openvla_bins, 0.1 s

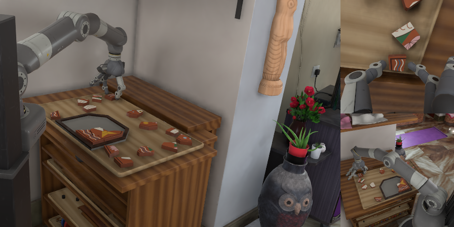R -291 -104 1900, -13 90 41, -74 -36 57, 57, tips 0 -41 176, 30 125 157, 0 39 178, -30 125 157. Base. Camera 706, 10 -92 -38

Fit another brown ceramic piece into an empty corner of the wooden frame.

128 129 128 128 128 128 80 128 129 128 128 128 128 128 127 128 128 128 128 128 128 128
